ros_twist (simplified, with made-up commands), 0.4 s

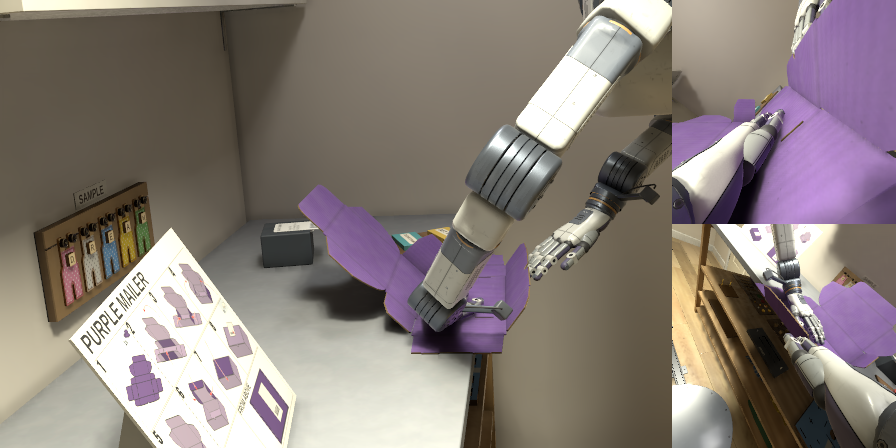R 148 -51 811, 5 9 -100, 85 52 8, 29, tips 55 104 74, 27 143 97, 4 154 102, -17 142 101, -39 121 87. L 373 72 748, 7 -43 -90, 6 90 -42, 30, tips 56 -103 74, 27 -144 97, 5 -153 103, -18 -145 98, -40 -122 85. Base. Camera 248 1558 1335, 21 -95 -23, -98 -19 -8

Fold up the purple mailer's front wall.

right_twist: {linear: {x: 0.123, y: -0.011, z: 0.031}, angular: {x: -0.16, y: 0.06, z: 0.05}}
right_gripper: {position: 0.029}
right_thumb: {thumb_x: 0.000, thumb_y: 0.000, thumb_z: 0.000}
right_index: {index_x: 0.000, index_y: 0.000, index_z: 0.000}
right_middle: {middle_x: 0.000, middle_y: 0.003, middle_z: -0.003}
right_ring: {ring_x: -0.002, ring_y: 0.008, ring_z: -0.011}
right_little: {little_x: 0.001, little_y: -0.001, little_z: -0.001}
left_twist: {linear: {x: 0.000, y: 0.000, z: 0.000}, angular: {x: 0.00, y: 0.00, z: 0.00}}
left_gripper: {position: 0.034}
left_thumb: {thumb_x: 0.000, thumb_y: 0.001, thumb_z: -0.002}
left_index: {index_x: 0.000, index_y: 0.000, index_z: 0.000}
left_middle: {middle_x: -0.001, middle_y: -0.001, middle_z: 0.001}
left_ring: {ring_x: 0.000, ring_y: 0.000, ring_z: 0.000}
left_little: {little_x: 0.000, little_y: 0.000, little_z: 0.000}
cmd_vel: {linear: {x: 0.000, y: 0.000}, angular: {z: 0.000}}
